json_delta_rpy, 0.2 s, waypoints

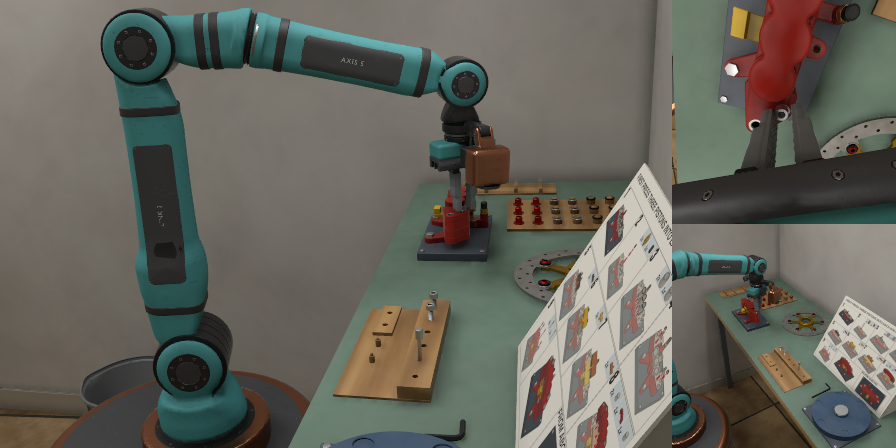R 598 85 99, 0 0 -100, 93 38 0, 16. Camera 551 -1177 505, -15 94 -32, 99 12 -9

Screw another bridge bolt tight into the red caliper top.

{"arm": {"position": {"x": -4.0, "y": 7.1, "z": -0.1}, "rotation": {"roll": 0.0, "pitch": -0.1, "yaw": 0.0}, "grip": 0.13}}
